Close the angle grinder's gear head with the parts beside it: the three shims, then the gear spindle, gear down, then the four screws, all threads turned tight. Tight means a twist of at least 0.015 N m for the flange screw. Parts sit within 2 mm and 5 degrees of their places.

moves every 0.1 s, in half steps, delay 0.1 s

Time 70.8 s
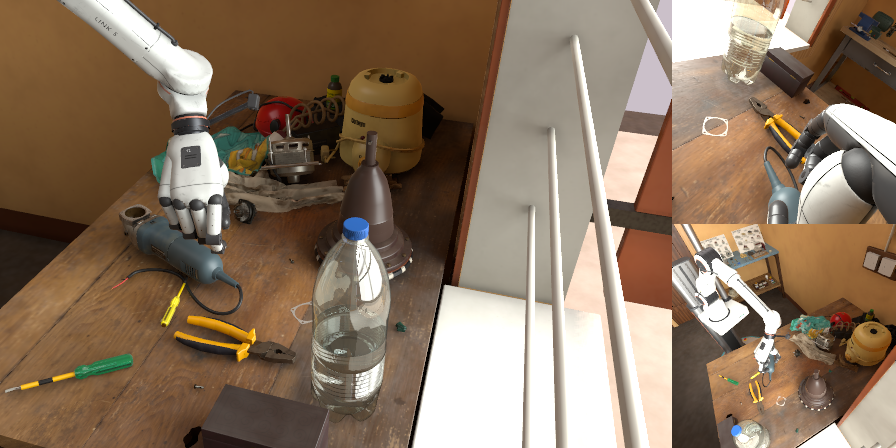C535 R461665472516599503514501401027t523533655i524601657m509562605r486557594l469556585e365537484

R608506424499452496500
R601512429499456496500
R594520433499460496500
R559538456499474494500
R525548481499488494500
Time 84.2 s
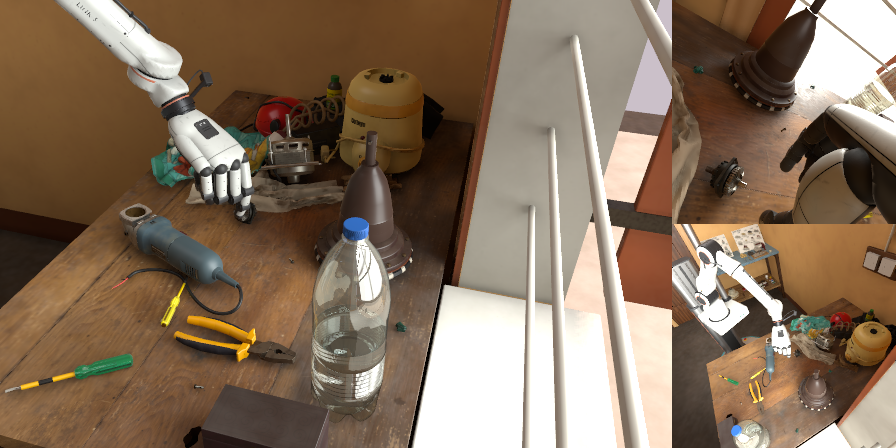C535 R450669512500600500582500443035t521527677i521605678m509562605r486557594l470555585e355531496

R524498536500504500500
R538504558500506498500
R542514567500508498500
R529534550500506500500
R513552524
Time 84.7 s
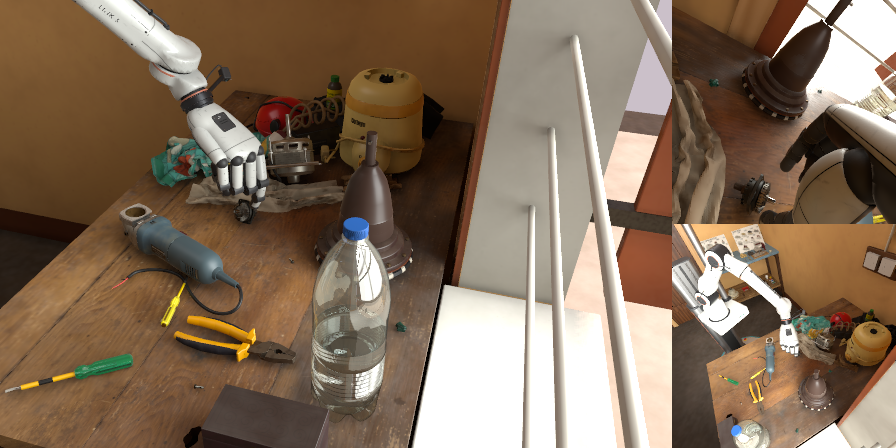C535 R459671525500600500579500439035t521527677i521606678m509562605r486557594l470555585e362541504

R503552507
R500536500
R499516498
hold
hold
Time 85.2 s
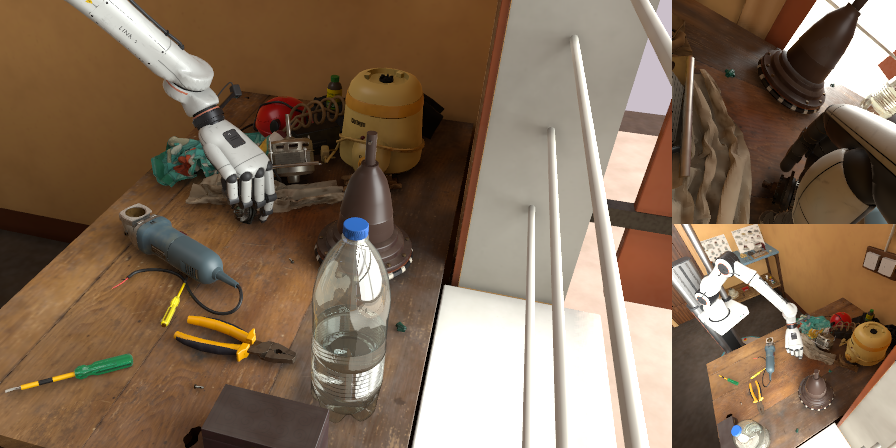C535 R460681527500600500579500438035t521527677i521606678m509562605r486557594l470555585e365546506

Rt500504500i500498500
Rt500506500i500495500
Rt500506500
Rt501505500i500495500
Rt501504500i500495500
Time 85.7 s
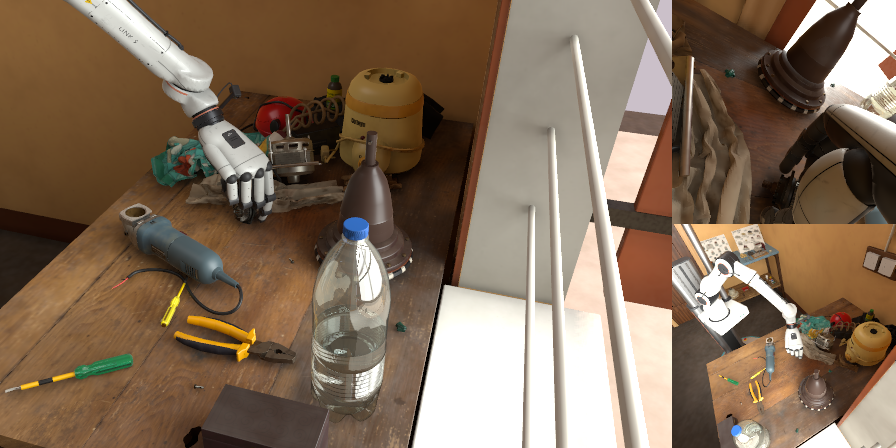C535 R460681527500600500579500438027t521533677i522601678m509562605r486557594l470555585e365546506

Rt500504500i500495500
Rt500504500i500495500
Rt500504500i500495500
Rt500504500i500495500
Rt500501500i500499500
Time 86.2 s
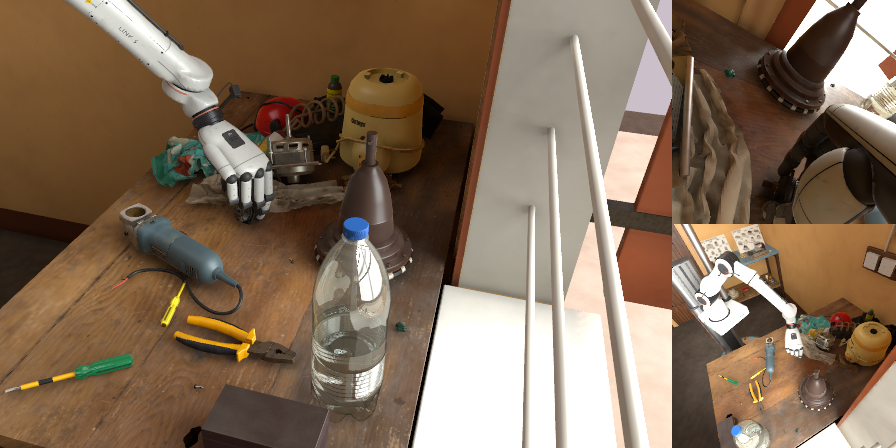C535 R460681527500600500579500438018t522539677i522595678m509562605r486557594l470555585e365546506

Rt500504499i500496499m500500498r500500498l500500498
Ri500495498m500500495r500500496l501500496
Rt500506499i500493499r500500496
Ri500494499m500500495r500500496l501501496
Rm500500496r500500496l501501497
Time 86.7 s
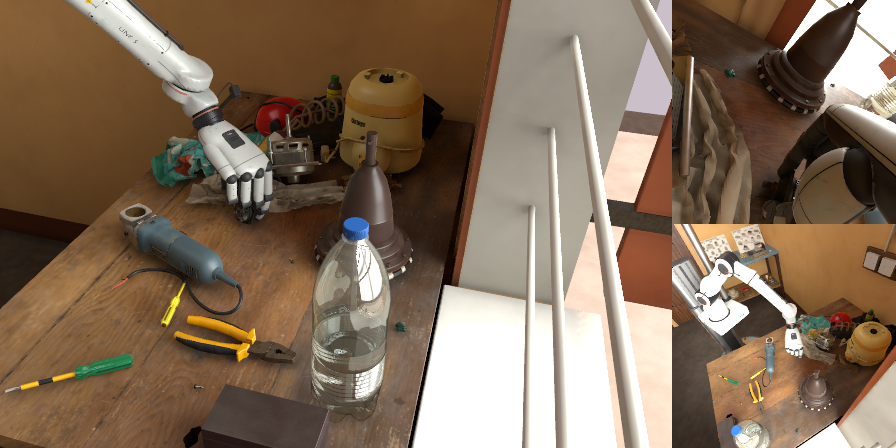C535 R460681527500600500579500438017t521539677i521593678m509562600r486557589l470556580e365546506

Rm500500496r500501496l500501497
Rm500501496l500501498
hold
R499496498498500501500r499502498l500501499
R499494498
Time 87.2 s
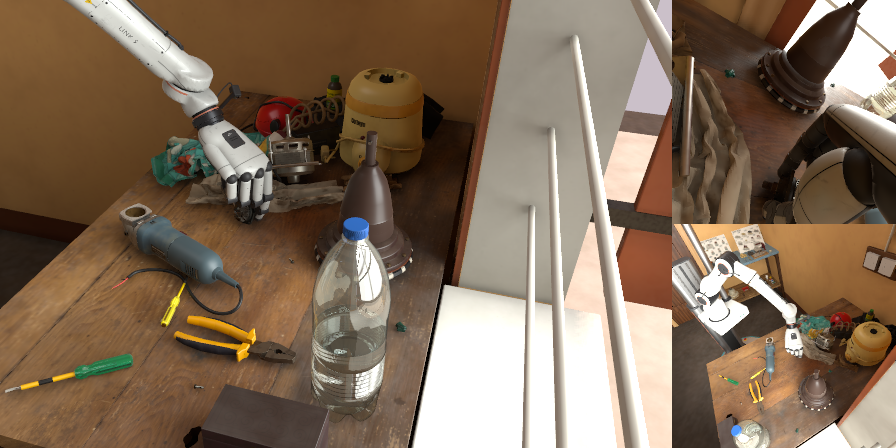C535 R460681527500600500579500438018t521539677i521593678m509563594r486558585l470557577e365546506

R497492495493500504500
R497490495490500508500
R497490497488500509500
R495492495485500511500t500505499i501496499
R496492493482500514500m500500501r500500501
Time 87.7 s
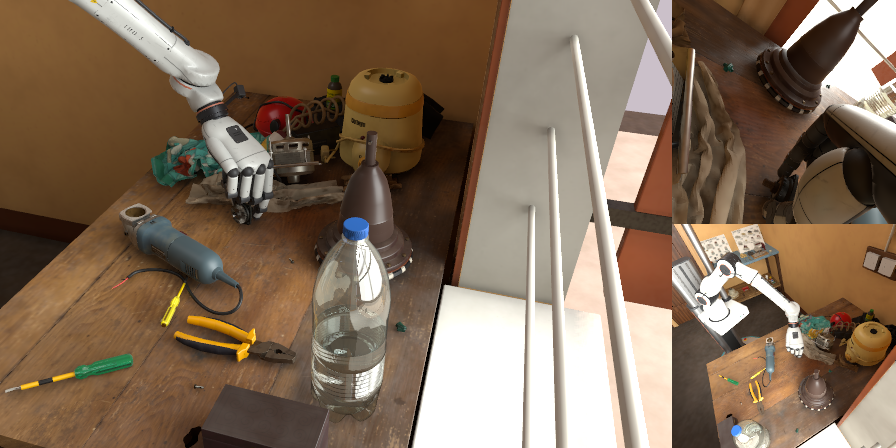C535 R459679526492599490579500438017t521540677i521593678m509563594r486559584l469558576e366549508

R496492491482500514500l501499501
R494494492482500514500i500495499
R494494492482500514500t500506499r500501500l501500500
R494494492485500511500m500500499r500501499
R494496492490500508500
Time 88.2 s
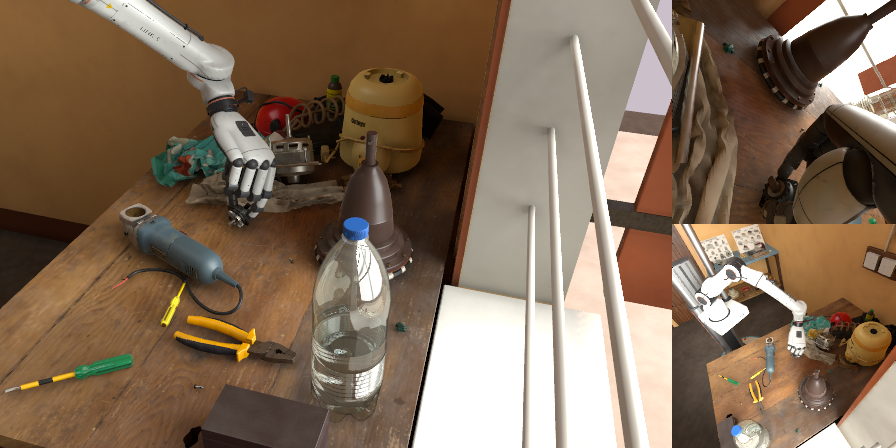C535 R457678523480594474579500438017t521540677i521594678m510563595r486559585l470558577e369556512

R495496495495500503500
hold
hold
R499498498
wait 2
Rt501509498i502490498
Rt501515496i502484496r500500499l500500499
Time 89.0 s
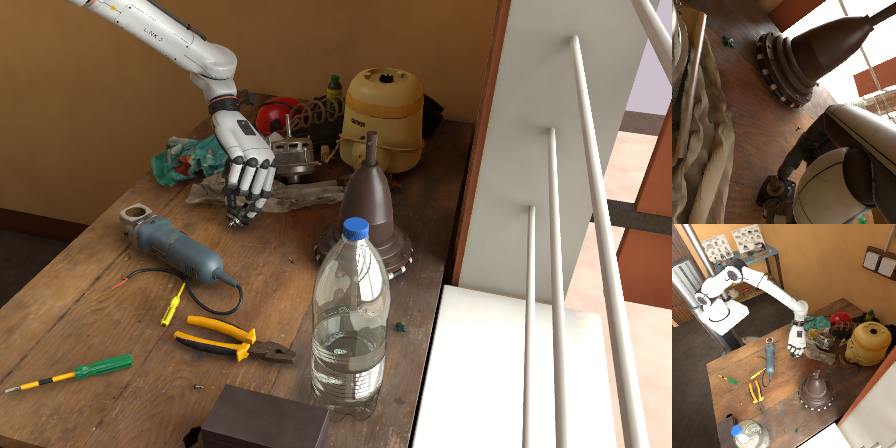C535 R456677523478594472579500438016t521541677i521594678m510563594r486559584l470558577e369556512

Rt501518495i502481495m500500498r499501497l500501497
Rt501519495i502480495m500501496r499501497
Rr500501497l500501497
Rr500501498
Ri503481494m500500499
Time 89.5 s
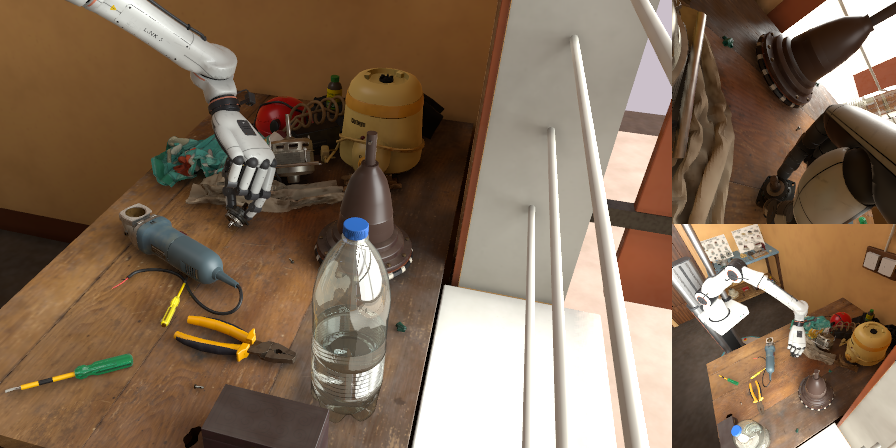C535 R456677523478594472579500438015t521541677i521592678m510564590r486560581l469559573e369556512

hold
hold
R499496498
R499492498
R499488498
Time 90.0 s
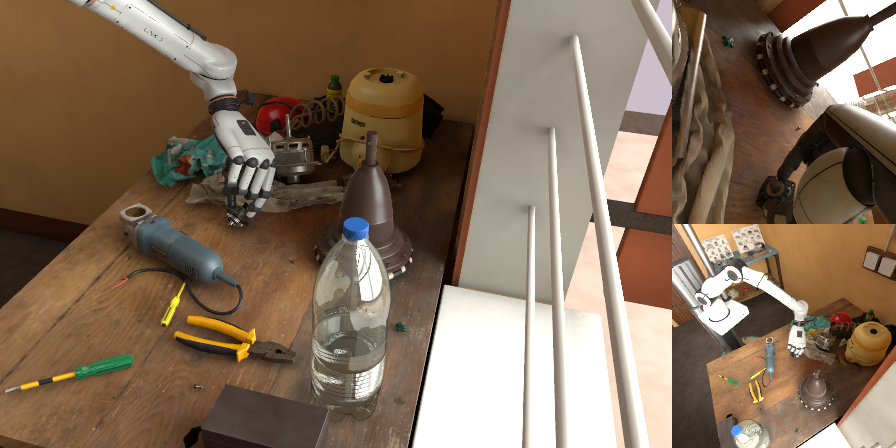C535 R456677523478594472579500438015t521541677i521592678m510564590r486561580l469559573e369556512

R499486498
R499486498
R499484498
R499478498508500494500
R497470495518500486500
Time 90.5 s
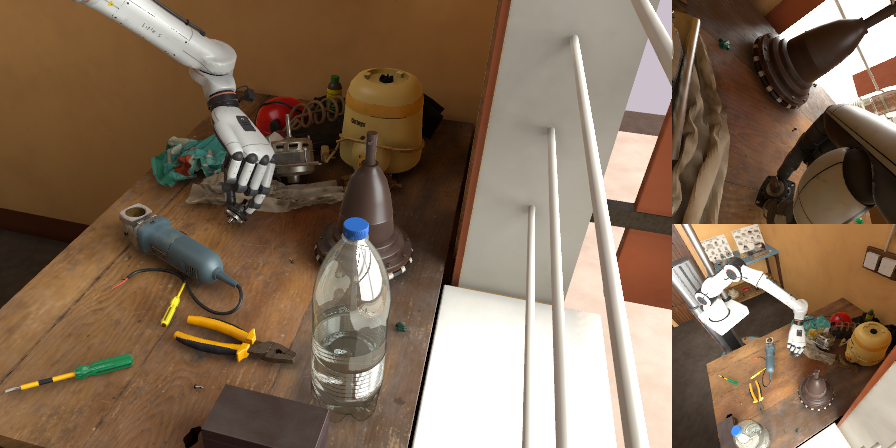C535 R456674523479594473579500438015t521541677i521592678m510564590r486561580l469559573e368552511

R494460492527500480500
R494456490530500476500
R494460490527500480500
R493468494523500483500
R497480497514500491500
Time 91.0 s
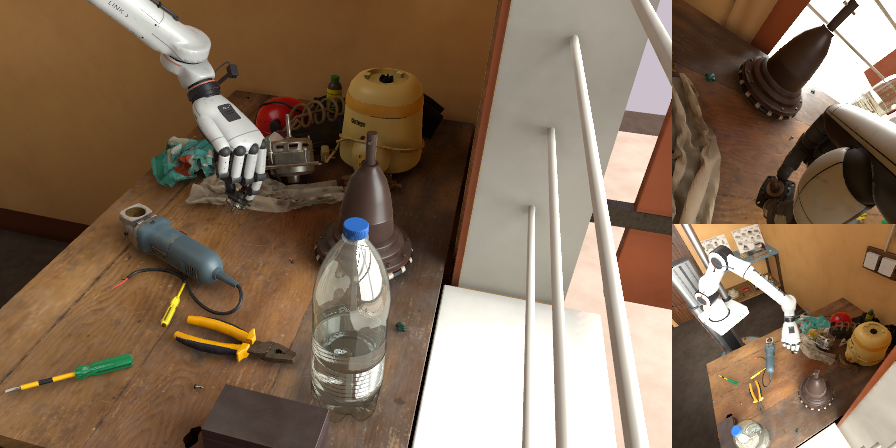C535 R456665522497600496579500438015t521541677i521592678m510564590r486561580l469559573e357535501

R499492498
R499496498500502500500
hold
hold
R499466498
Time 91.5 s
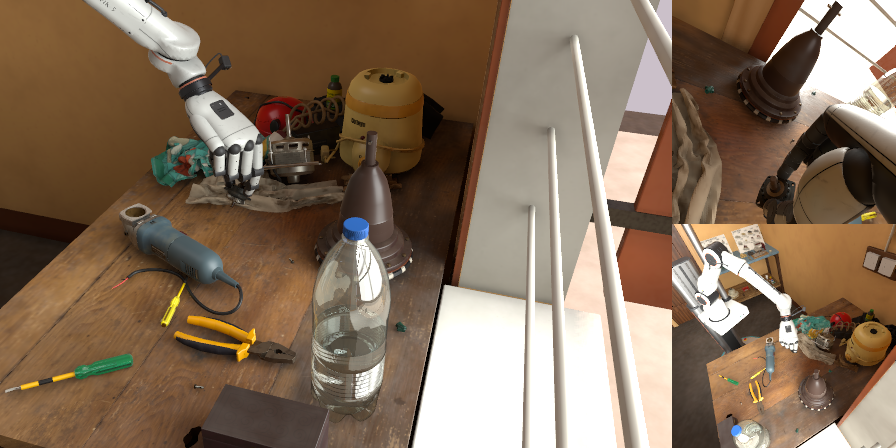C535 R456663522500600500578500438015t521541677i521592678m510564590r486561580l469559573e357534500

R499432498
R500396498500498500500
R497384497500494500500
R488392491500476502500
R477418482500454502500
